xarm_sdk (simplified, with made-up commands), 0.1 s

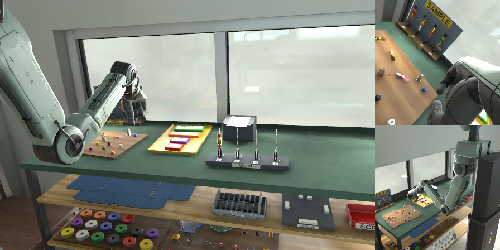R 654 36 84, 5 2 -100, 96 29 5, 5, tips 23 39 129, 24 74 130, 8 52 90, -14 49 79. Base. Camera -364 -591 466, 88 35 -32, 35 -94 -6
arm.set_servo_cartesian([653.9, 35.9, 83.5, 177.2, -0.1, 106.6])
arm.set_gripper_position(40)
arm.move_thumb(22.6, 38.7, 129.1)
arm.move_index(23.9, 73.9, 130.3)
arm.move_middle(8.4, 52.3, 89.6)
arm.move_ring(-13.7, 48.7, 79.4)
base.move(0.0, 0.0, 0.0)

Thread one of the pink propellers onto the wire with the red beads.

arm.set_servo_cartesian([666.0, 87.3, 74.4, 176.5, -0.2, 108.1])
arm.set_gripper_position(38)
arm.move_thumb(22.7, 38.8, 129.1)
arm.move_index(23.9, 73.7, 130.2)
arm.move_middle(8.3, 52.3, 89.4)
arm.move_ring(-13.7, 48.7, 79.5)
